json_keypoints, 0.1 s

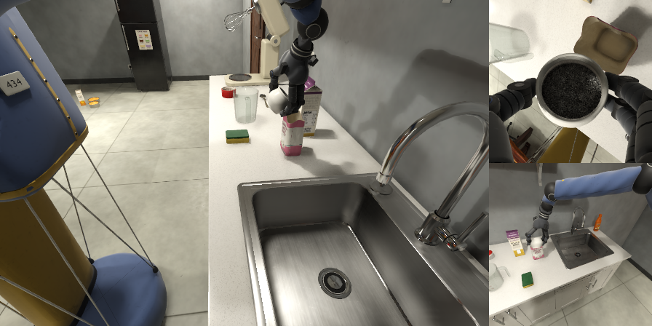R 842 110 1119, -14 41 -90, 33 -84 -43, 78, tips 0 -51 176, 15 48 178, -15 50 178. Camera 625 -671 1413, 10 81 -57, 99 -12 0
{"arm": {"points": [858.7, 61.3, 1226.8, 825.9, 151.5, 1139.7, 858.3, 69.3, 1097.4], "thumb": [0.0, -51.4, 176.5], "index": [15.2, 47.8, 178.1], "middle": [-15.2, 50.2, 178.1]}}

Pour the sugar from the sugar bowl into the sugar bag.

{"arm": {"points": [868.8, 62.2, 1223.8, 832.2, 147.2, 1136.8, 855.3, 77.2, 1098.4], "thumb": [0.0, -29.6, 173.5], "index": [15.2, 30.1, 176.0], "middle": [-15.2, 33.5, 176.8]}}
